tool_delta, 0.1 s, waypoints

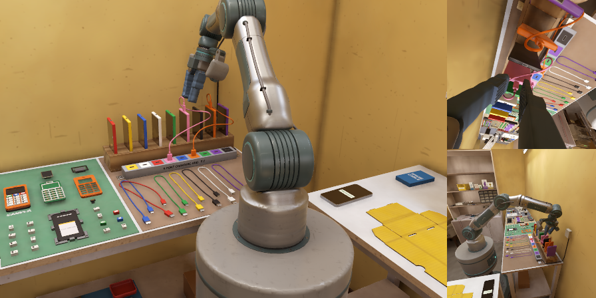R -100 420 1433, -27 94 -22, 57 -3 -82, 25. Base. Camera 622, 1 39 92, 100 -3 0

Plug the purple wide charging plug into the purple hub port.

R494508481500500500500 B501500500
